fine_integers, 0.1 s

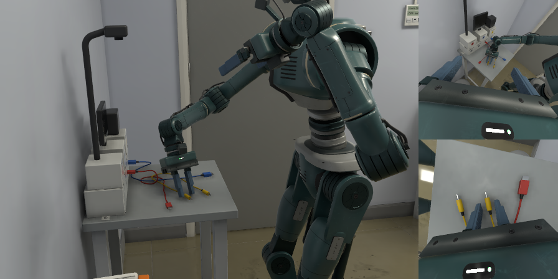R 428 -20 19, -16 36 -92, 91 42 0, 28. L 316 280 447, 45 -74 -50, -84 -54 3, 110. Base. Camera 554 1237 576, -15 -94 -29, -99 17 -2
42768,-1987,1907,-15000,-23460,-3144,2775,31553,28004,44687,20749,-11111,11768,11000,0,0,0

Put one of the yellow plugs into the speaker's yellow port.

42617,-1709,1307,-15002,-23462,-3141,2775,31539,28006,44659,20749,-11111,11767,11000,-3,1,-1
